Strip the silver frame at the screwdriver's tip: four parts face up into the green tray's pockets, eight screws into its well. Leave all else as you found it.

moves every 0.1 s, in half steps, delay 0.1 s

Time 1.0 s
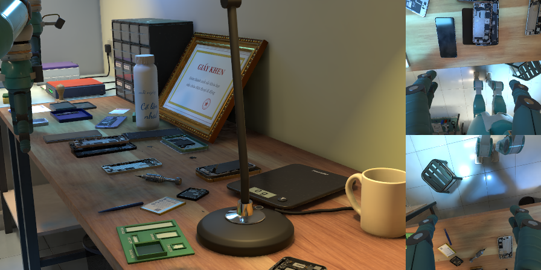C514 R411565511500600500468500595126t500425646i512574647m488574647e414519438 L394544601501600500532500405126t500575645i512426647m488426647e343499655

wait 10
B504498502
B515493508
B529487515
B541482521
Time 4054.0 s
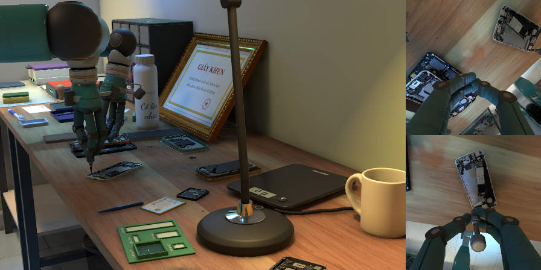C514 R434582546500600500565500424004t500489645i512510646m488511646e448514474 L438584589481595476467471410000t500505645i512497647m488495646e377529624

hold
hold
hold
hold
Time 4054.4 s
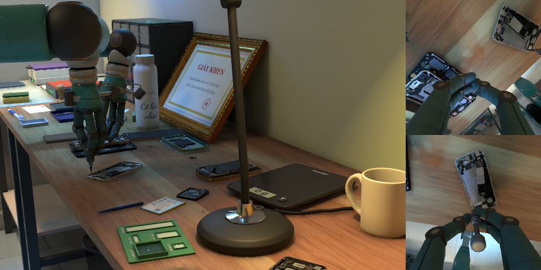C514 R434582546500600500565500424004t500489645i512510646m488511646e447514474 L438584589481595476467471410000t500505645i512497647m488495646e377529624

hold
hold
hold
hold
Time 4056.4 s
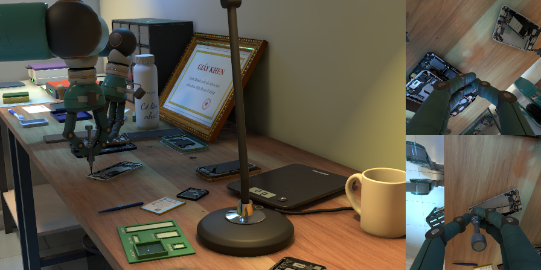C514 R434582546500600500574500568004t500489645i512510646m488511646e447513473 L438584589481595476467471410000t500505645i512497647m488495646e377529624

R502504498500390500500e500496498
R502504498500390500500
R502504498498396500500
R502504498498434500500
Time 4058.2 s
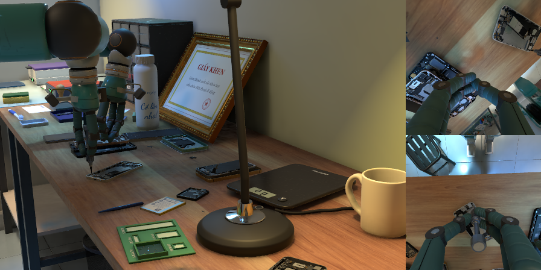C514 R434582545500600500438500579004t500489645i512510646m488511646e447513472 L438584589481595476467471410000t500505645i512497647m488495646e377529624

R502502500498392500500
R502504502498390500500
R500504502500390500500e500498502
R500504500500390500500
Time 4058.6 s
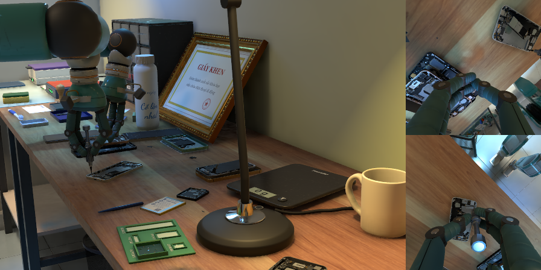C514 R435582546500600500401500511004t500489645i512510646m488511646e448513473 L438584589481595476467471410000t500505645i512497647m488495646e377529624

R500502500498390500500
R500502502498388500500
R500504502500390500500e500498500
R498504500500390500500
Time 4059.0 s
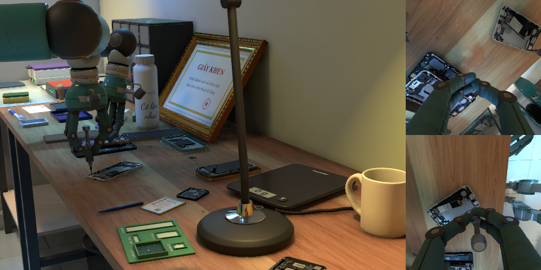C514 R435582546500600500423500436004t500489645i512510646m488511646e448513473 L438584589481595476467471410000t500505645i512497647m488495646e377529624

R498502500498390500500
R498502502498396500500
R500500500500434500500
R500500500
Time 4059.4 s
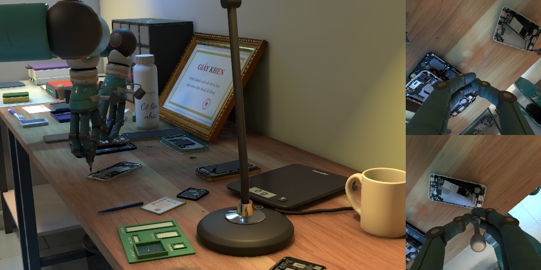C514 R434583546500600500481500402004t500489645i512510646m488511646e448513474 L438584589481595476467471410000t500505645i512497647m488495646e377529624

Re500494498
hold
hold
R500496500
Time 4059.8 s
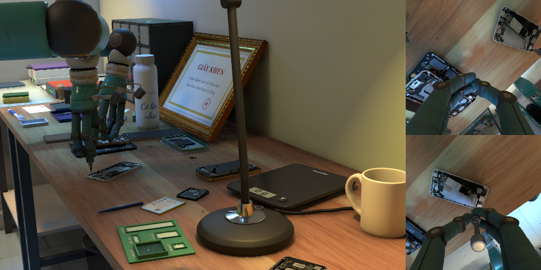C514 R434583546500600500482500402004t500489645i512510646m488511646e447513474 L438584589481595476467471410000t500505645i512497647m488495646e377529624

R500492500
hold
R500496500
R500498498
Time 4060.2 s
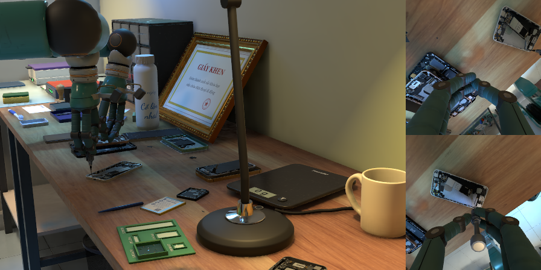C514 R434582546500600500482500402004t500489645i512510646m488511646e447512474 L438584589481595476467471410000t500505645i512497647m488495646e377529624

R499500496
hold
R500504500
R500504500
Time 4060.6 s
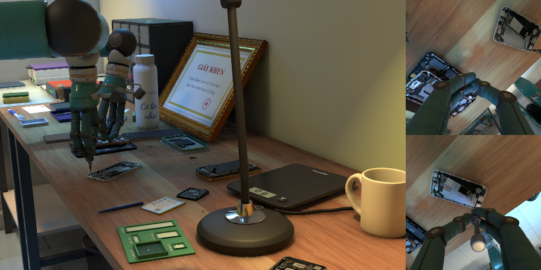C514 R434582546500600500482500402004t500489645i512510646m488511646e447512473 L438584589481595476467471410000t500505645i512497647m488495646e377529624

R500504500
R500504500
R500504500
hold
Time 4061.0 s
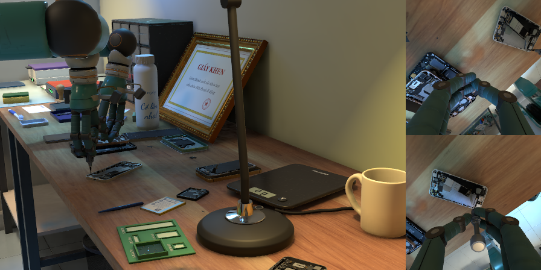C514 R434582546500600500482500402004t500489645i512510646m488511646e447513473 L438584589481595476467471410000t500505645i512497647m488495646e377529624

hold
hold
hold
hold
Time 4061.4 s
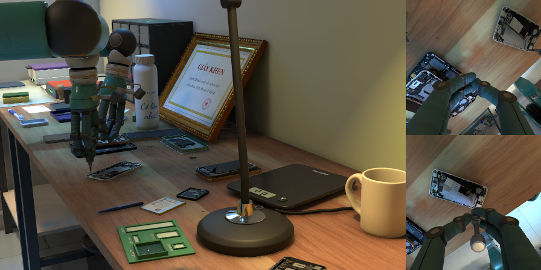C514 R434582546500600500482500402004t500489645i512510646m488511646e447513473 L438584589481595476467471410000t500505645i512497647m488495646e377529624

hold
hold
hold
hold
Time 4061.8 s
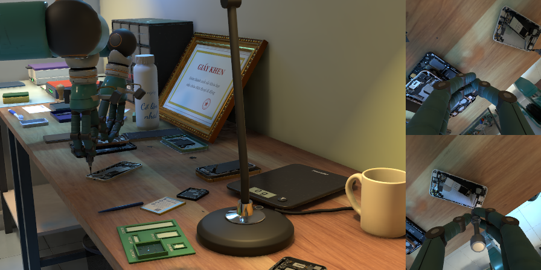C514 R434582546500600500482500402004t500489645i512510646m488511646e447513473 L438584589481595476467471410000t500505645i512497647m488495646e377529624

hold
hold
R500500500
R500496500
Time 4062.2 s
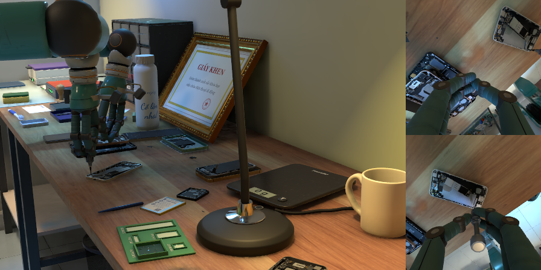C514 R434582546500600500482500402004t500489645i512510646m488511646e447513473 L438584589481595476467471410000t500505645i512497647m488495646e377529624

R500496500
hold
hold
R500502500
R500504500
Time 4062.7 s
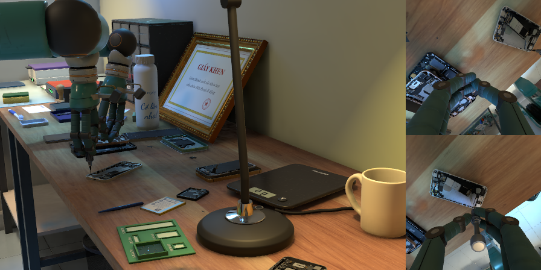C514 R434582546500600500482500402004t500489645i512510646m488511646e447512473 L438584589481595476467471410000t500505645i512497647m488495646e377529624

hold
R500504500
hold
R500504500
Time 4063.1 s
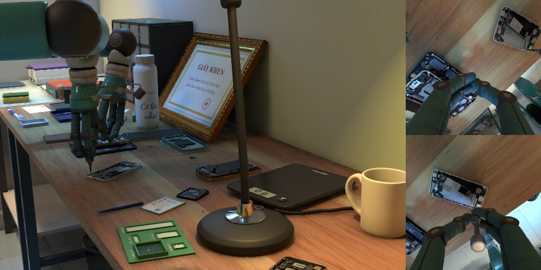C514 R434582546500600500482500402004t500489645i512510646m488511646e447513473 L438584589481595476467471410000t500505645i512497647m488495646e377529624

hold
hold
hold
hold
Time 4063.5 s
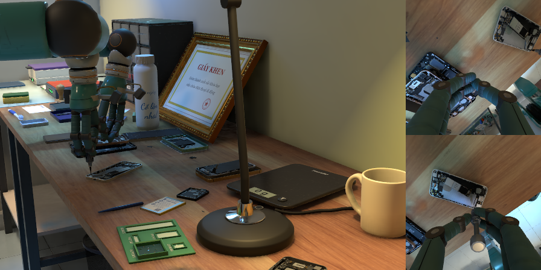C514 R434582546500600500482500402004t500489645i512510646m488511646e447513473 L438584589481595476467471410000t500505645i512497647m488495646e377529624

hold
hold
hold
hold
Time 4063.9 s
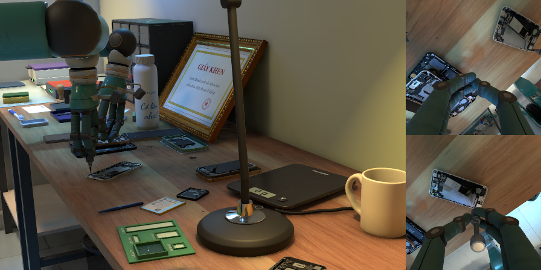C514 R434582546500600500482500402004t500489645i512510646m488511646e447513473 L438584589481595476467471410000t500505645i512497647m488495646e377529624

hold
hold
hold
R500500500
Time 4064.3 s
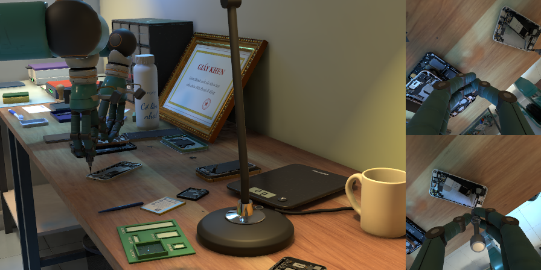C514 R434582546500600500482500402004t500489645i512510646m488511646e447513473 L438584589481595476467471410000t500505645i512497647m488495646e377529624

R500496500
R500496500
hold
hold
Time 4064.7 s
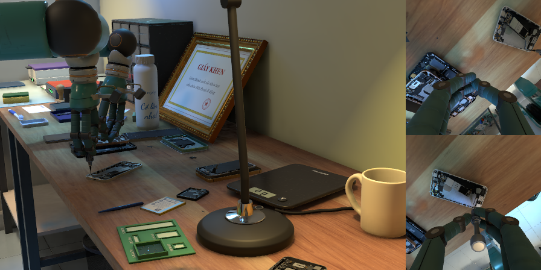C514 R434582546500600500482500402004t500489645i512510646m488511646e447512473 L438584589481595476467471410000t500505645i512497647m488495646e377529624

R500502500
R500504500
R500506500
R500504500
R500504498
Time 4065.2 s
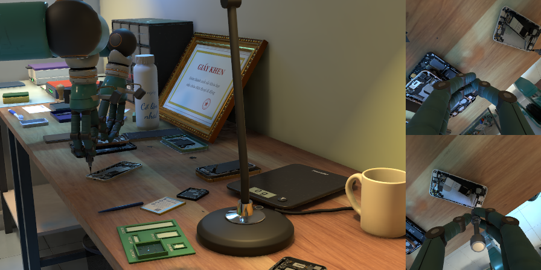C514 R434582546500600500482500402004t500489645i512510646m488511646e447513473 L438584589481595476467471410000t500505645i512497647m488495646e377529624

hold
R500504500
hold
hold
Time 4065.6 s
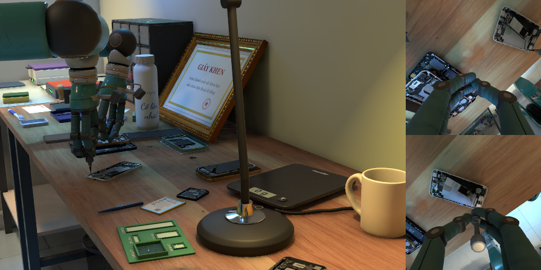C514 R434582546500600500482500402004t500489645i512510646m488511646e447513473 L438584589481595476467471410000t500505645i512497647m488495646e377529624

hold
hold
hold
hold
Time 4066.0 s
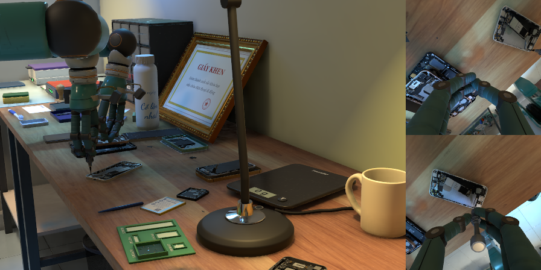C514 R434582546500600500482500402004t500489645i512510646m488511646e447513473 L438584589481595476467471410000t500505645i512497647m488495646e377529624

hold
hold
hold
hold
hold
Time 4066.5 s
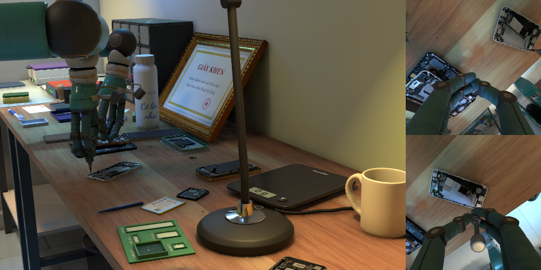C514 R434582546500600500482500402004t500489645i512510646m488511646e447513473 L438584589481595476467471410000t500505645i512497647m488495646e377529624

hold
hold
hold
hold
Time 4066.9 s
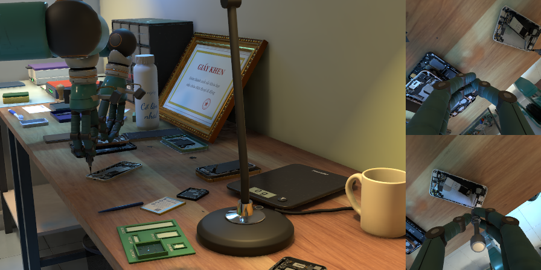C514 R434582546500600500482500402004t500489645i512510646m488511646e447513473 L438584589481595476467471410000t500505645i512497647m488495646e377529624

R500502498
R500500498
R500498500
R500496500
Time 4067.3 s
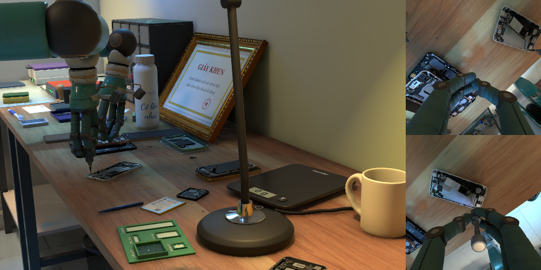C514 R434582546500600500482500402004t500489645i512510646m488511646e447513473 L438584589481595476467471410000t500505645i512497647m488495646e377529624

R500492500
R500488500
R500486500500506500500
R500490500500542500500
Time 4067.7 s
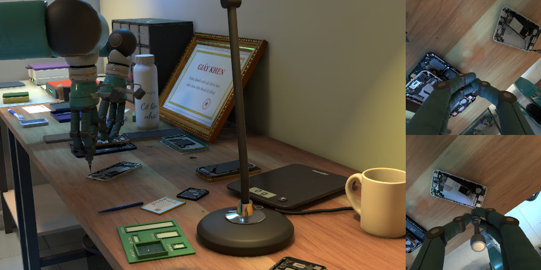C514 R434580546500600500481500402004t500489645i512510646m488511646e447512473 L438584589481595476467471410000t500505645i512497647m488495646e377529624

R500496500500580500500e500492500
R502500498500598500500
R502500498500602500500
R502500498500602500500
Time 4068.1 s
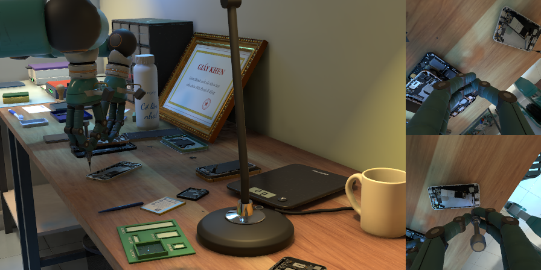C514 R434579545500600500438500421004t500489645i512510646m488511646e447511473 L438584589481595476467471410000t500505645i512497647m488495646e377529624

R500500498500602500500e500496498
R500500498500604500500
R500500498500604500500
R500502498500602500500
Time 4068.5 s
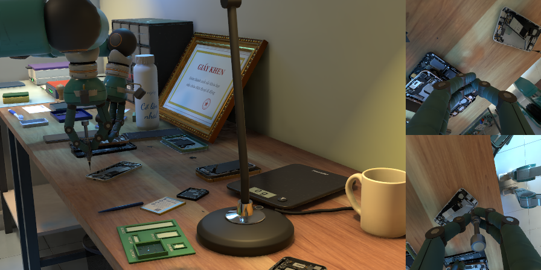C514 R434579545500600499400500495004t500489645i512510646m488511646e447511472 L438584589481595476467471410000t500505645i512497647m488495646e377529624

R500500498500602500500e500494498
R498500498500602500500
R498500500500602498500
R498500500500602500500
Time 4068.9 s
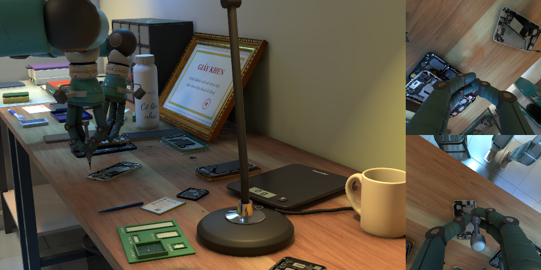C514 R434579545500600499424500565004t500489645i512510646m488511646e447511472 L438584589481595476467471410000t500505645i512497647m488495646e377529624

R498500500502602500500e500496500
R498500498500604500500
R498500498500596500500
R500498500500560500500
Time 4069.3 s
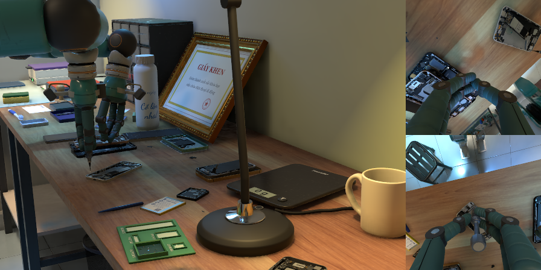C514 R434580544500600500489500599004t500489645i512510646m488511646e447510472 L438584589481595476467471410000t500505645i512497647m488495646e377529624

R500500500500522500500
R500500502500504500500
hold
R500496500
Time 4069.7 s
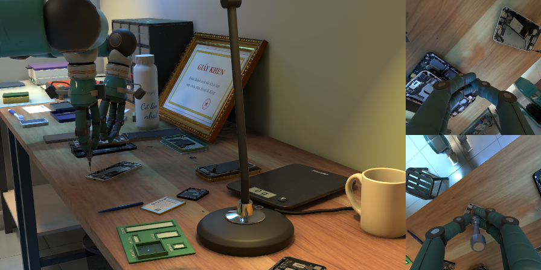C514 R434580545500600500507500600004t500489645i512510646m488511646e447510472 L438584589481595476467471410000t500505645i512497647m488495646e377529624

R502476498
R503456493500502500500
R509462480500514500500
R515482465500528500500
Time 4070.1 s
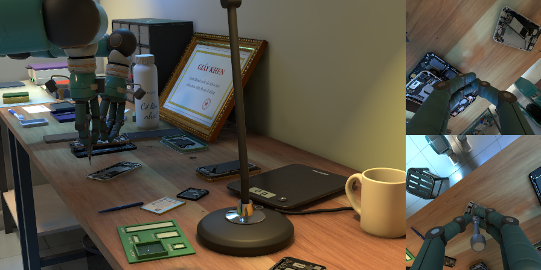C514 R434574544500600500508500600004t500489645i512510646m488511646e447507470 L438584589481595476467471410000t500505645i512497647m488495646e377529624

R517494457500534500500e497484456
R519498452500536500500
R520498450500536500500
R520502450500536500500
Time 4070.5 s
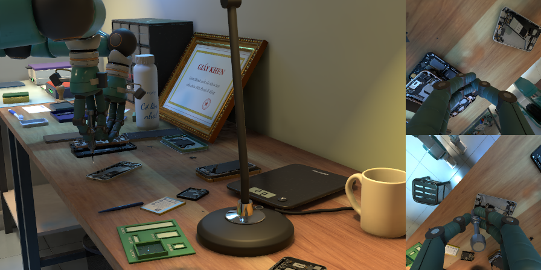C514 R438572534500600500533500594004t500489645i512510646m488511646e446505459 L438584589481595476467471410000t500505645i512497647m488495646e377529624

R520500450500536500500
R520500450500536500500
R520500450500536500500
R520500450500534500500
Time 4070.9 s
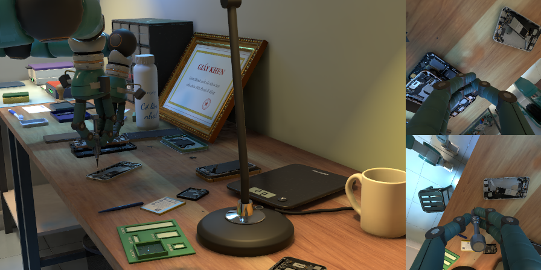C514 R442572523500600500557500582004t500489645i512510646m488511646e444504448 L438584589481595476467471410000t500505645i512497647m488495646e377529624

R520498452500534500500
R520498452498536500500
R520500450498536500500
R520500450500536500500
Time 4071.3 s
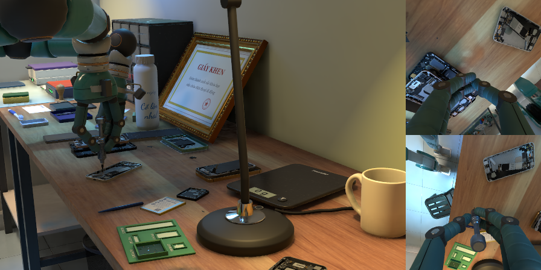C514 R446572514500600500574500567004t500489645i512510646m488511646e442503441 L438584589481595476467471410000t500505645i512497647m488495646e377529624

R520500450500536500500
R518500450500536500500
R520500450500536500500
R520498452500536500500
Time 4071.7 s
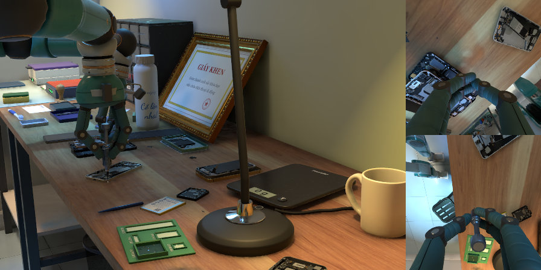C514 R451572502500600500591500542004t500489645i512510646m488511646e436502429 L438584589481595476467471410000t500505645i512497647m488495646e377529624

R520500450500536500500
R520500450500536500500
R520500450500536500500
R520500450500534500500
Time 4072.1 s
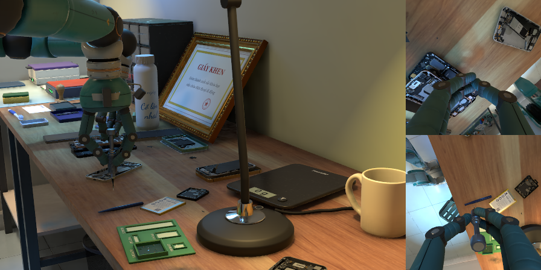C514 R455572492500600500599500516004t500489645i512510646m488511646e431500422 L438584589481595476467471410000t500505645i512497647m488495646e377529624

R518500450500534500500
R518500450500536500500
R520500450500536500500
R520500450498536500500
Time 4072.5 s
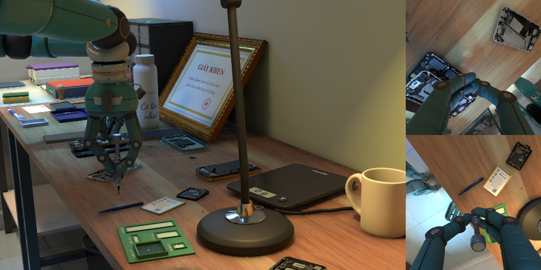C514 R460572481500600500599500490004t500489645i512510646m488511646e425499416 L438584589481595476467471410000t500505645i512497647m488495646e377529624

R520498452498536500500
R520500452500536500500
R520500450500536498500
R520500448500536498500
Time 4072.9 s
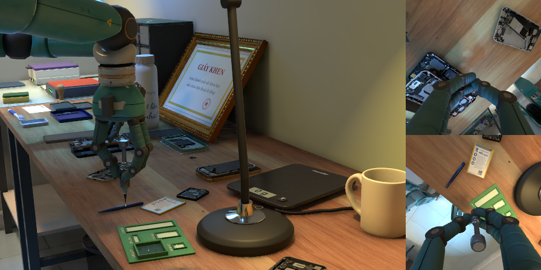C514 R463572472499600500594501467004t500489645i512510646m488511646e422498412 L438584589481595476467471410000t500505645i512497647m488495646e377529624

R518498450500534500500
R518500450500534500500
R520500452500536500500
R520500452500536500500
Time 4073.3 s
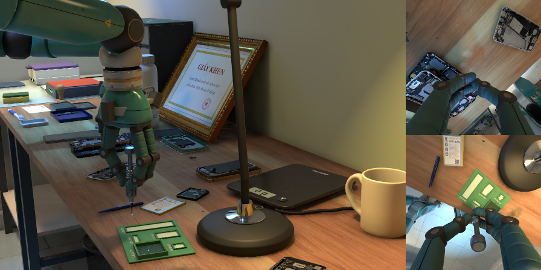C514 R468572461500600500582500443004t500489645i512510646m488511646e417496409 L438584589481595476467471410000t500505645i512497647m488495646e377529624

R519500452500536500500
R517504455500534500500
R511518470500522500500
R506530485
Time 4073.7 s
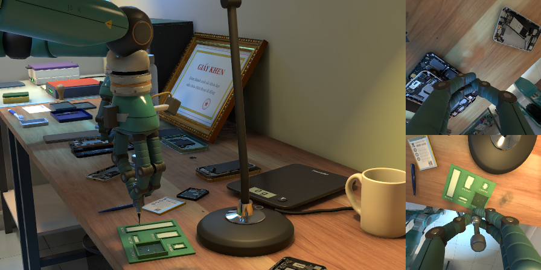C514 R472573450500600500563500422004t500489645i512510646m488511646e415495407 L438584589481595476467471410000t500505645i512497647m488495646e377529624

R503524495
hold
hold
hold
